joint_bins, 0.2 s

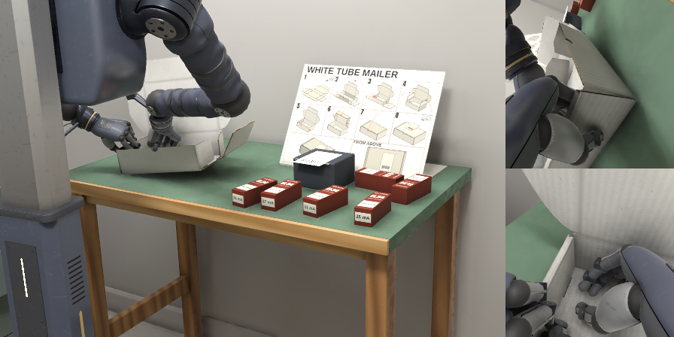R joints 47 1 -81 71 19 -52 88, 523 170 829, -8 42 -91, 100 5 -7, 14, tips 15 33 124, 24 61 125, 6 63 126, -10 41 66, -22 39 60. L joints 8 50 -32 96 101 -42 -105, 469 207 836, 48 -23 -84, 7 97 -22, 3, tips 18 -38 122, 24 -57 124, 6 -56 123, -10 -44 56, -22 -41 51. Torso joints 780. Base. Camera -1080 -984 1355, 85 44 -28, 45 -89 -4

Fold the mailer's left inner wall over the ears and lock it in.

133 136 131 145 135 118 126 57 128 128 128 128 128 128 128 129 128 128 128 128 128 128 128 133 133 115 138 98 141 160 0 128 128 128 128 128 128 128 128 128 128 128 128 128 128 128 128 128 128 128
